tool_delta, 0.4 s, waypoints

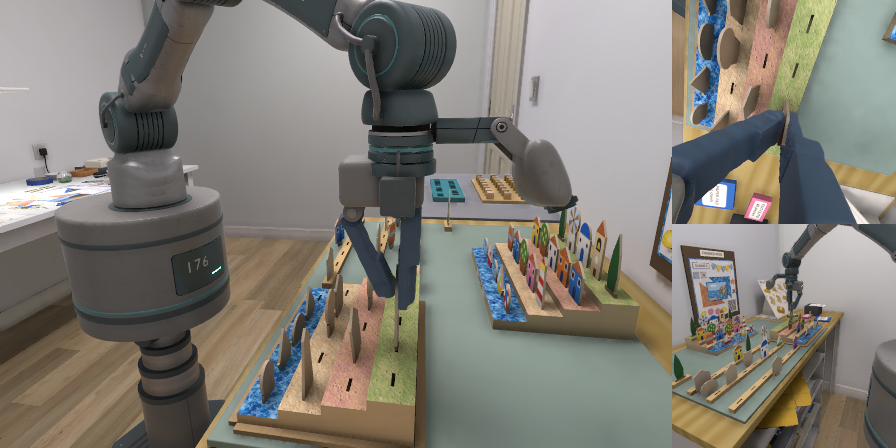R 62 207 415, 0 100 0, 98 0 -20, 2. Base. Camera 335, -1 29 96, 100 3 0

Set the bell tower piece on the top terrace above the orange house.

R500500509500500500498 B500500500
